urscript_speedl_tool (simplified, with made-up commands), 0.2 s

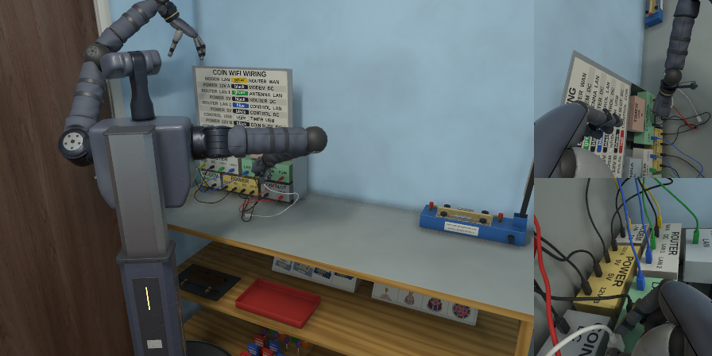R -28 700 1897, 35 70 62, -87 0 49, 3, tips 16 34 124, 16 60 125, 7 45 63, -10 43 56, -22 42 51. L -313 149 1768, -17 97 15, -98 -15 -15, 96, tips 15 12 123, 21 -106 124, 4 -106 125, -13 -107 122, -28 -104 102. Base. Camera 1599, -1 35 94, 100 3 0

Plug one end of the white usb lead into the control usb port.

right: speedl(in_tool([0.000, 0.000, 0.000, 0.00, 0.00, 0.00]), a=5)
right: rq_move(255)
right: set_thumb([0.000, 0.000, 0.000])
right: set_index([0.000, 0.000, 0.000])
right: set_middle([0.000, 0.000, 0.000])
right: set_ring([0.000, 0.000, 0.000])
right: set_little([0.000, 0.000, 0.000])
left: speedl(in_tool([0.000, 0.000, 0.000, 0.00, 0.00, 0.00]), a=5)
left: rq_move(0)
left: set_thumb([0.000, 0.000, 0.000])
left: set_index([0.000, 0.000, 0.000])
left: set_middle([0.000, 0.000, 0.000])
left: set_ring([0.000, 0.000, 0.000])
left: set_little([0.000, 0.000, 0.000])
set_base([0.000, 0.000, 0.00])
